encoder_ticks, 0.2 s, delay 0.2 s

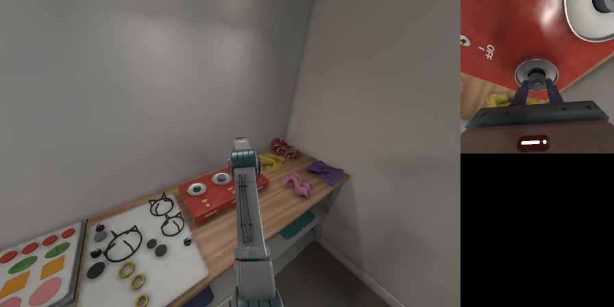R joints 27 56 -7 56 -1 49 18, 691 -400 103, 22 -25 -94, 75 66 0, 37. Torso joints 535. Base. Camera 1 104 711, 74 -44 -51, -51 -86 0
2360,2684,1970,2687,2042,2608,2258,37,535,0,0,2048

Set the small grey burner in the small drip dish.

2359,2690,1970,2696,2042,2592,2259,21,535,0,0,2048
